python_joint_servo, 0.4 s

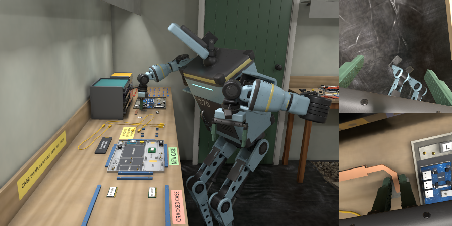R joints 103 123 -95 112 90 -65 20, 210 -641 21, 7 -4 -100, -50 -86 0, 15. L joints 137 90 -93 135 -80 100 -106, 334 389 153, 0 0 -100, 47 -88 0, 110. Torso joints 364. Base. Camera 1121 1215 591, -50 -82 -28, -85 52 1
right.servo_j([1.806, 2.149, -1.654, 1.963, 1.564, -1.135, 0.342])
right.gripper.move(0.015)
left.servo_j([2.388, 1.565, -1.615, 2.352, -1.396, 1.747, -1.853])
left.gripper.move(0.110)
torso.move(0.364)
base.move(0.000, 0.000, 0.000)

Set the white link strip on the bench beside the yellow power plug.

right.servo_j([1.821, 2.214, -1.557, 1.920, 1.644, -1.261, 0.237])
left.servo_j([2.386, 1.566, -1.616, 2.353, -1.398, 1.745, -1.852])
torso.move(0.365)
